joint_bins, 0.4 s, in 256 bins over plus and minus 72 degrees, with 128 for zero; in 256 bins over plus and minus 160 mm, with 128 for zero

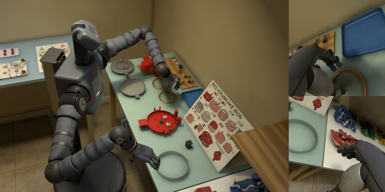R joints 14 73 14 120 77 -87 16, 450 -400 214, 0 0 -100, 99 17 0, 96, tips 15 -12 123, 21 106 124, 4 106 125, -13 107 122, -28 104 102. L joints 101 52 -112 116 57 -92 118, 519 287 90, 0 0 -100, -62 -78 0, 34, tips 15 -22 124, 24 -72 125, 6 -71 125, -10 -40 66, -21 -39 59. Torso joints 689. Base. Camera 559 -1180 1295, -11 74 -66, 98 18 4

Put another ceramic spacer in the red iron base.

129 128 128 128 128 128 128 255 128 128 128 128 128 128 128 128 128 128 128 128 128 128 128 133 150 123 124 123 139 108 91 128 128 128 128 128 128 128 128 128 128 128 128 128 128 128 127 128 128 128
